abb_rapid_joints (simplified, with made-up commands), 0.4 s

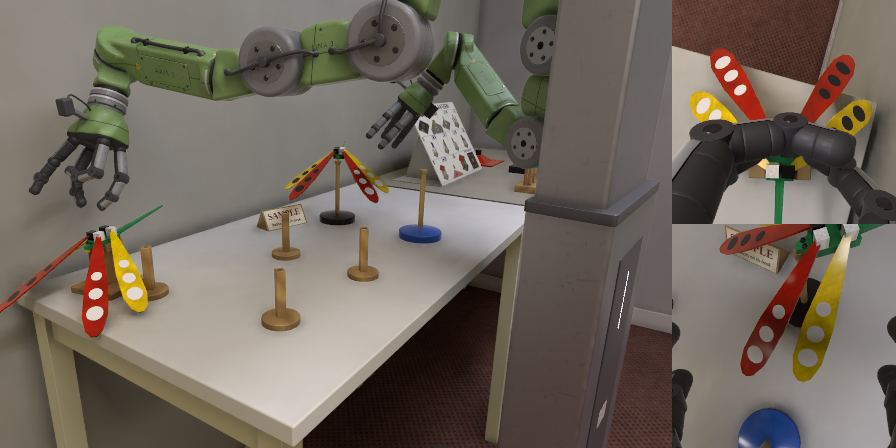R joints 20 -24 17 137 163 129 -163, 405 -189 1019, 53 32 -79, 38 -92 -11, 126, tips 18 -74 147, 18 74 147, -18 74 147, -18 -74 147. L joints 19 12 58 30 110 123 -45, 525 470 970, -16 43 -89, 93 36 1, 47, tips 18 84 142, 18 22 103, -18 -21 147, -18 21 147. Torso joints 784. Base. Camera -295 793 1162, 63 -72 -29, -75 -66 1
T_ROB_R: MoveAbsJ [20.4,-23.7,17.1,137.4,163.0,129.3,-163.3], v10, fine, tool0;
T_ROB_R: g_MoveTo 126.1;
T_ROB_R: Set_thumb [18.4,-73.8,146.7];
T_ROB_R: Set_index [18.4,73.6,146.7];
T_ROB_R: Set_middle [-18.4,73.6,146.7];
T_ROB_R: Set_ring [-18.4,-73.6,146.7];
T_ROB_L: MoveAbsJ [18.8,11.6,58.0,29.8,109.9,122.9,-44.6], v10, fine, tool0;
T_ROB_L: g_MoveTo 46.9;
T_ROB_L: Set_thumb [18.4,84.5,141.6];
T_ROB_L: Set_index [18.4,21.6,102.6];
T_ROB_L: Set_middle [-18.4,-21.5,146.8];
T_ROB_L: Set_ring [-18.4,21.4,146.6];
Set_torso [784.3];
Set_base [0.0,0.0,0.0];

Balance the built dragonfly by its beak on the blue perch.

T_ROB_R: MoveAbsJ [20.4,-23.6,17.0,137.5,162.8,129.5,-163.4], v10, fine, tool0;
T_ROB_L: MoveAbsJ [18.6,12.1,56.7,29.2,110.3,121.6,-43.9], v30, fine, tool0;
T_ROB_L: g_MoveTo 47.2;
T_ROB_L: Set_thumb [18.4,84.6,141.6];
T_ROB_L: Set_index [18.4,21.5,102.5];
T_ROB_L: Set_middle [-18.4,-21.7,146.8];
T_ROB_L: Set_ring [-18.4,21.3,146.6];
Set_base [0.0,0.1,0.0];
